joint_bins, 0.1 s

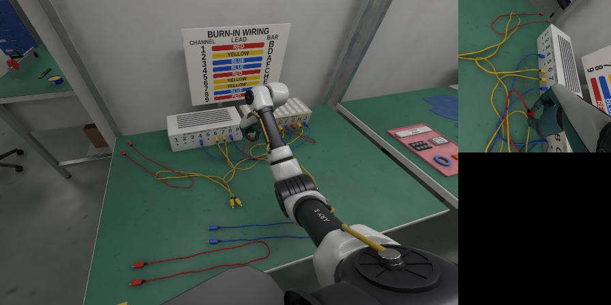R joints 42 23 82 31 -101 -47, 562 -379 917, -8 -30 -95, 70 66 -26, 0, tips 15 37 123, 16 59 124, 7 45 63, -10 43 56, -22 42 51. Torso joints 334. Base. Head -25 44. Camera 88 -39 1435, 62 -30 -73, -42 -91 2

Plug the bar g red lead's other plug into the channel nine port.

126 131 131 137 130 120 0 128 128 128 128 128 128 128 128 128 128 128 128 128 128 128 128 128 128 128 128 128
